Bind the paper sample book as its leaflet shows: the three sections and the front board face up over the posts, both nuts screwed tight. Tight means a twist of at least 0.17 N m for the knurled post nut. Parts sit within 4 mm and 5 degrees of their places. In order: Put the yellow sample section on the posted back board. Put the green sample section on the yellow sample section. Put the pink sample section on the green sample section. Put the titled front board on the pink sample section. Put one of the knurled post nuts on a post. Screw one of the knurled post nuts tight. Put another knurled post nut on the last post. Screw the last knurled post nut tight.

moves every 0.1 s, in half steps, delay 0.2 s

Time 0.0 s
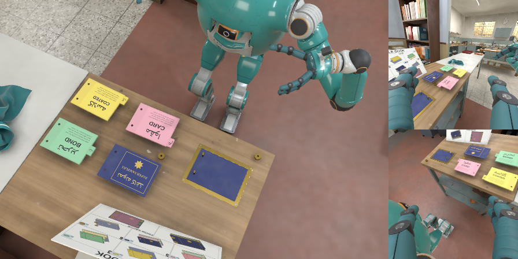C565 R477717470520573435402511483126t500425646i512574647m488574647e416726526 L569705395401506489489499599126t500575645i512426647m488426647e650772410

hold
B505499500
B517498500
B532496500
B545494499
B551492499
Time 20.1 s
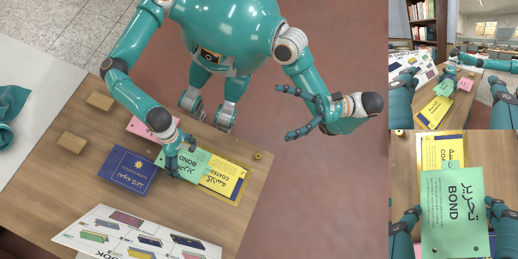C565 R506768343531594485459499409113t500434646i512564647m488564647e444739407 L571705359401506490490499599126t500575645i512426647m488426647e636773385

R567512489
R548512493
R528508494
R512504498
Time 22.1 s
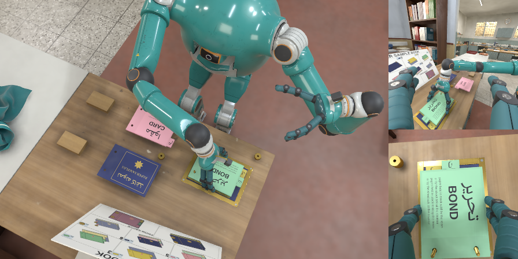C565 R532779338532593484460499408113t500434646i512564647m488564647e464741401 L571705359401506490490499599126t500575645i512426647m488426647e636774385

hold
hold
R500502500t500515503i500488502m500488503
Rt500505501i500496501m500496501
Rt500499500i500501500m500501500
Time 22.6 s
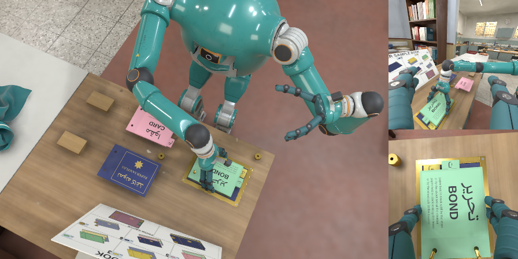C565 R532780338532593484460498408114t500434646i512564647m488564647e464742401 L571705359401506490490500599126t500575645i512426647m488426647e636774385

Rt500498500i500502500m500502500
Rt500497500i500503500m500503500
Rt500497500i500504500m500504500
Rt500498500i500501500
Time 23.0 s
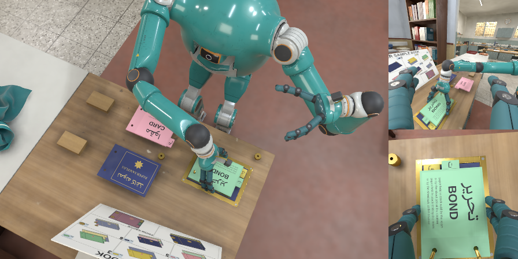C565 R532780338532593484460498408118t500431646i512566647m488566647e464742401 L571705359401506490490499599126t500575645i512426647m488426647e636774385

hold
R500498500t500497500i500502500m500504500
R500486500t500496500i500505500m500505500
R500468500
R496446502e503478496
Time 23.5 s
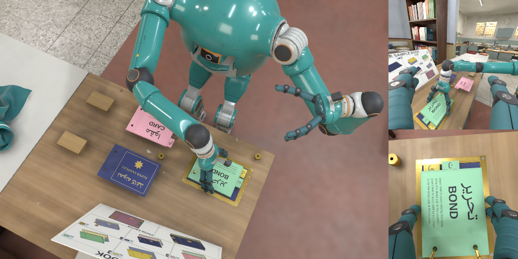C565 R532780338532593484460499408126t500427646i512570647m488572646e464742401 L571705359401506490490499599126t500575645i512426647m488426647e636774385

R490432507i500501500m500499501
R471446522m500499500
R449466536500498500500
R429486549503498501500
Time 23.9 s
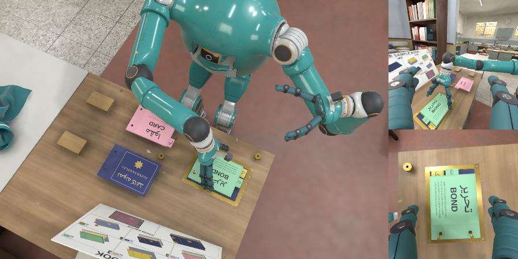C565 R530768339532593484460498409126t500424646i512574647m488575647e463737401 L571705359401506490490499599126t500575645i512426647m488426647e636774385

R419496557
R418500559503498501500
R416502560
R416500560502498504500
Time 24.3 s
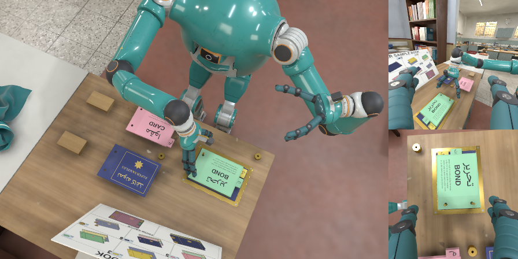C565 R514765350532593485460499408126t500425646i512574647m488574647e447739406 L571705359401506490490499599126t500575645i512426647m488426647e636774385

R416502560
R416500560e433514554
R416500560503498501500
R418500559504498503500
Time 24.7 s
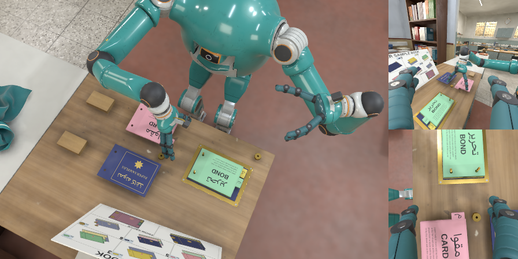C565 R496765364531594486461499408126t500425646i512574647m488574646e430742416 L571705359401506490490499599126t500575645i512426647m488426647e636774385

R423500555
R439500544
R461500530
R482500514
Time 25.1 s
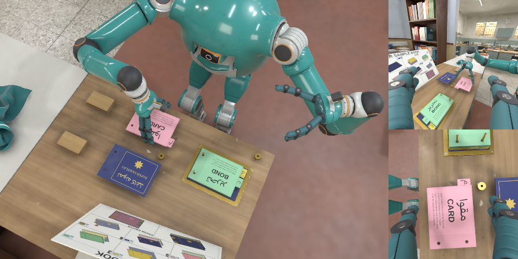C565 R478765376530594487461499408126t500425646i512574647m488574646e416744431 L571705359401506490490499599126t500575645i512426647m488426647e636774385

hold
hold
hold
R500512500
R501524502501498502500
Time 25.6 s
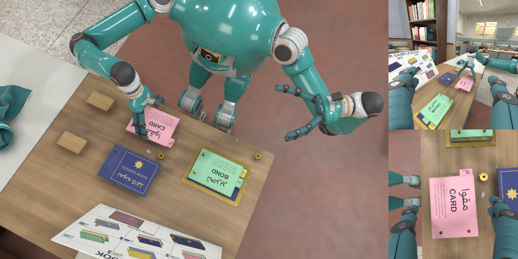C565 R475765379530595487462500408126t500425646i512574647m488574646e412744436 L571705359401506490490499599126t500575645i512426647m488426647e636774385

R504536503
R504544503
R501542502501500502500
R500534500
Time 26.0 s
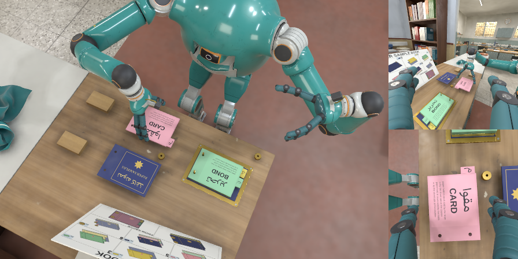C565 R475769379530595488463500407126t500425646i512574647m488574646e412746436 L571705359401506490490499599126t500575645i512426647m488426647e636774385

R500526500
R500516500
hold
R500502500
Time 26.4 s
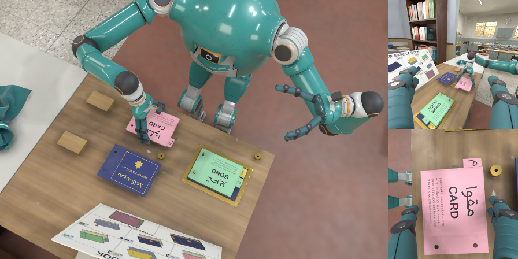C565 R475777380529595489463500407126t500425646i512574647m488574646e412750438 L571705359401506490490499599126t500575645i512426647m488426647e636774385

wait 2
Rt500503500i500497500m500497500
Rt500506501i500496501m500496501
R502498499t500503499i500498499m500498500
Rt500505501i500496501m500495501
Rt500499499i500500499m500500499
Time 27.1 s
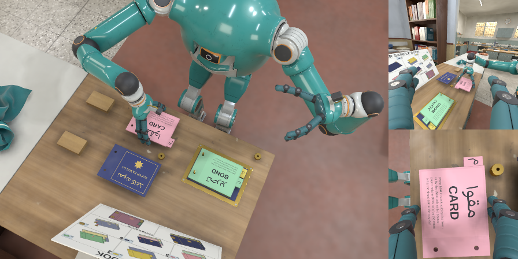C565 R475778380529595489463500407126t500428646i512571647m488571647e412750438 L571705359401506490490499599126t500575645i512426647m488426647e636774385

Rt500502499i500498499m500497499
Rt500503499i500497499m500497499
Ri500496500m500495500
Rt500504500i500495500m500499500
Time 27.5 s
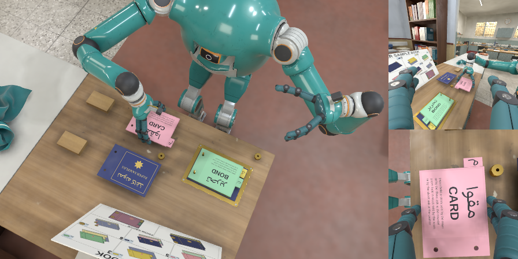C565 R476778380529595489463500407121t500431646i512568647m488568647e412750438 L571705359401506490490499599126t500575645i512426647m488426647e636774385

Rt500504501i500496501m500495501
Rt500517504i500487503m500486503
Rt500529504i500478504m500476504
Rt500530503i500478503m500477503
R500500500t500529502i500478502m500477502
R500492500t500528502m500478502
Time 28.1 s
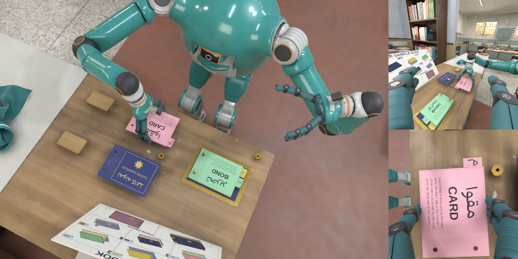C565 R476778380529595489463500407113t500434646i512565647m488564647e412750438 L571705359401506490490499599126t500575645i512426647m488426647e636774385

R502478499t500527502i500479502
R513462491t500525502i500481502m500480502
R528454481t500524502i500482502m500482502
R547462464t500522502i500484502m500483502
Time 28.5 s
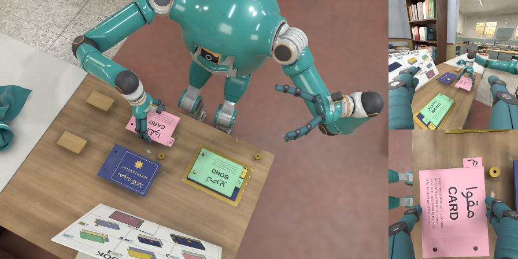C565 R476775379529595488462500407113t500434646i512564647m488564647e412749438 L571705359401506490490499599126t500575645i512426647m488426647e636774385

R565476452t500520503i500485503m500484503
R575488444t500519503i500486503m500485503
R580496442497502499500t500517502i500487502m500486502
R579498440
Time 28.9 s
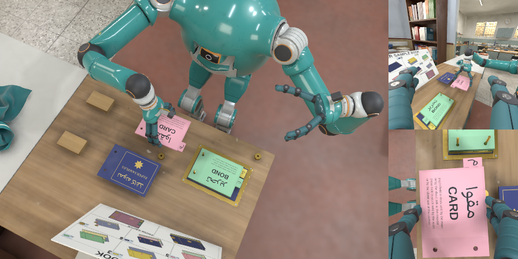C565 R488768371529595489463500407113t500434646i512565647m488564647e420745426 L571705359401506490490499599126t500575645i512426647m488426647e636773385

R577500441500502500500
R578500443500502500500
R578500443t500517503i500488502m500487502
R576500444498502501500
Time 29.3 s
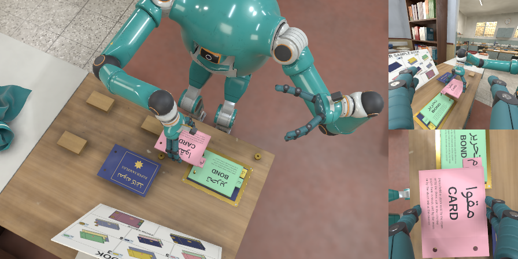C565 R505768357528595488461500408114t500434646i512564647m488564647e435742413 L571705359401506490490499599126t500575645i512426647m488426647e636773385

R571504446
R561510454t500516503i500489502m500488502
R552514461499502498500
R538512473t500515503m500489502
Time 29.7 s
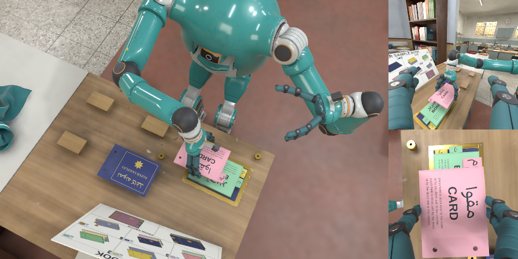C565 R521768345527595488461500408114t500434646i512564647m488564647e453737403 L571705359401506490490499599126t500575645i512426647m488426647e636773385

R523508483t500516503
R510504493
R503500496497500499500
hold
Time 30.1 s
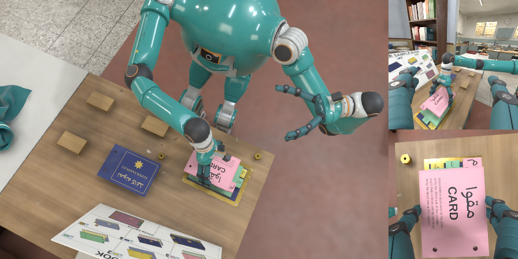C565 R529771340528595488460500408114t500433646i512564647m488564647e463736401 L571705359401506490490499599126t500575645i512426647m488426647e636773385

hold
R505500497
R511502494
R516506492
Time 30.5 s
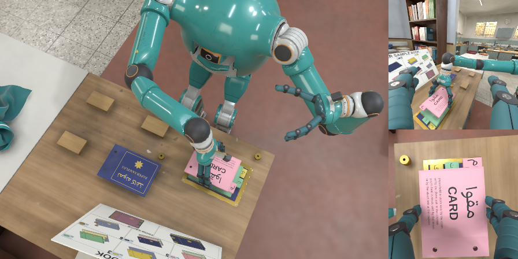C565 R529771339528595487460499408114t500433646i512564647m488564647e463736401 L571705359401506490490499599126t500575645i512426647m488426647e636774385

R516508492
R511510494502500499500
R504510498
R500514500500500500500e503514501
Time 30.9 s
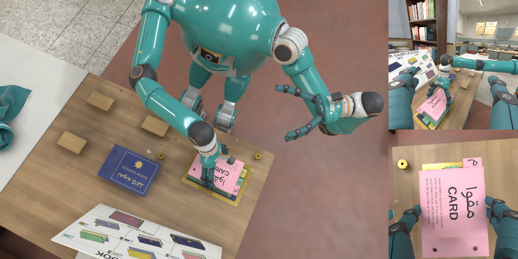C565 R532772338528595487460499408114t500433646i512564647m488564647e467736400 L571705359401506490490499599126t500575645i512426647m488426647e636774385

R500516500
R500520500
R500522500
R500518500
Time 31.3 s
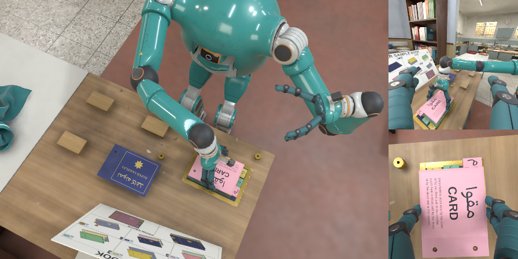C565 R532776337528595487460500408114t500433646i512564647m488564647e468738400 L571705359401506490490499599126t500575645i512426647m488426647e636773385

R501510502
R501506502
R500502500
hold
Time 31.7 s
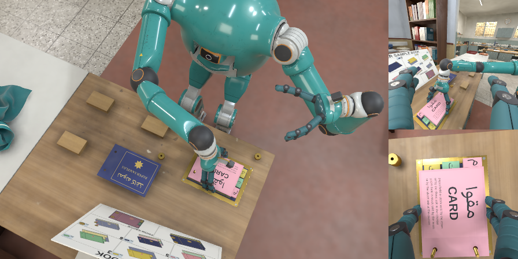C565 R532779338529595487460500408114t500434646i512564647m488564647e467740400 L571705359401506490490499599126t500575645i512426647m488426647e636774385

hold
R500502500t500508501i500494501m500494501
Rt500499500i500500501m500500501
Rt500498500i500502500m500502500
Rt500498500i500503500m500503500
Rt500497500i500503500m500503500
Rt500497500i500503500m500504500
Ri500502500
Ri500501500
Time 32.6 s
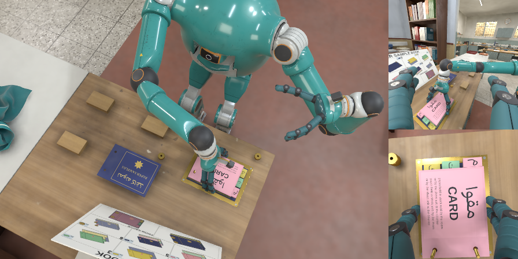C565 R532779338528595487460500408122t500429645i512569647m488568647e468740400 L571705359401506490490499599126t500575645i512426647m488426647e636774385

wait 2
R500490500t500497500i500504500m500503500
R500476500
R497456499
R493434499m500501500
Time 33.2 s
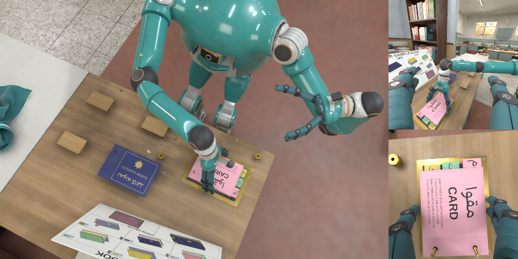C565 R532778338528595487460500408126t500426645i512573647m488572646e468740400 L571705359401506490490499599126t500575645i512426647m488426647e636774385

R473436501
R441460500
R413484499
R399496497
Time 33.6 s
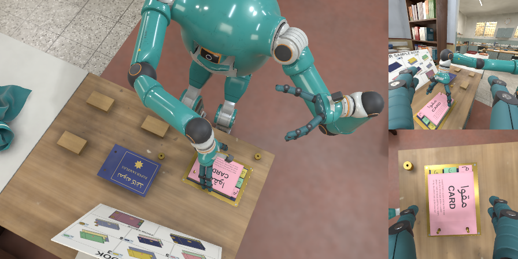C565 R528766338528595487460500408126t500425645i512574647m488574646e466733400 L571705359401506490490500599126t500575645i512426647m488426647e636773385

R395502499
R394502500e437512522
R393502498499500498500e440510523
R393502498e443506526
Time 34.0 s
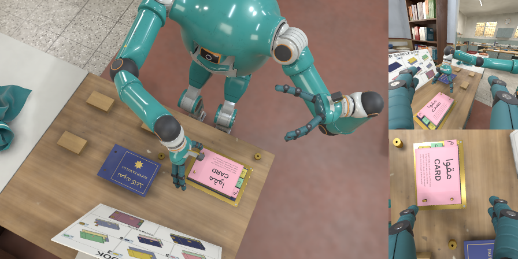C565 R506765337528595487460500408126t500425645i512574647m488574646e452733404 L571705359401506490490499599126t500575645i512426647m488426647e636774385

R393502498e450502525
R393504498
R393504498
R394500497
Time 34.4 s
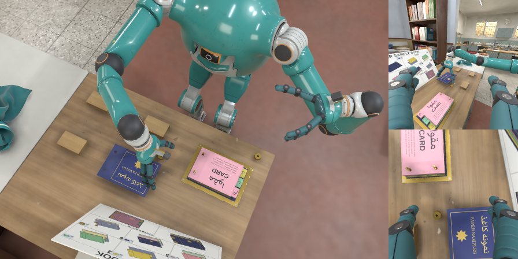C565 R482765337529595487460500408126t500425645i512574647m488574646e439735409 L571705359401506490490499599126t500575645i512426647m488426647e636774385

R409502499
R434502499
R463502499
R486500499498500501500
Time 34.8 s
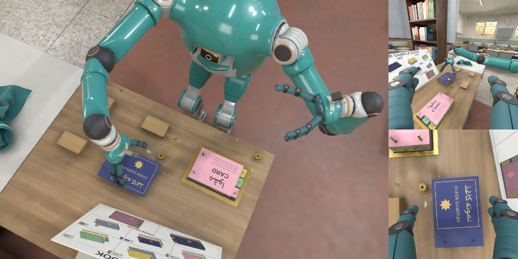C565 R460766337529595488460501408126t500425645i512574647m488574646e431733414 L571705359401506490490500599126t500575645i512426647m488426647e636774385

hold
R500500500
hold
R501506502
R503516501
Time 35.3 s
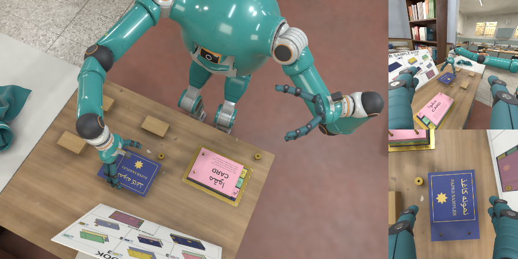C565 R457766336529595487460500408126t500425645i512574647m488574646e430733415 L571705359401506490490499599126t500575645i512426647m488426647e636774385

R503530501501500502500
R505540502501498502500
R505542502501498502500
R503538501
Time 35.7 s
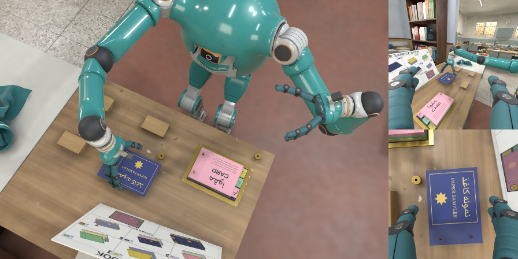C565 R458770337528595488460500408126t500425645i512574647m488574646e430735415 L571705359401506490490499599126t500575645i512426647m488426647e636774385

R500530500
R498522501
R500512500
hold
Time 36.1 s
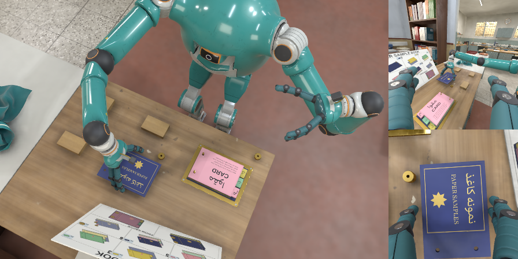C565 R458778337528595488461500408126t500425645i512574647m488574646e429739416 L571705359401506490490499599126t500575645i512426647m488426647e636774385

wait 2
Rt500506500i500495500m500494500
hold
Rt500505500i500495500m500495500
Rt500501500i500496500m500500501
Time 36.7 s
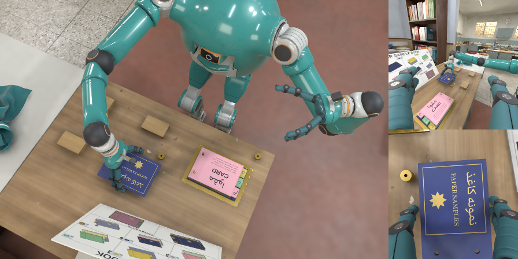C565 R458779337528595488461500408126t500426645i512573647m488573646e429740416 L571705359401506490490499599126t500575645i512426647m488426647e636774385

Rt500506503i500496502m500495502
Rt500518505i500487504m500485504
Rt500531505i500478505m500476504
Rt500533504i500475504m500474504
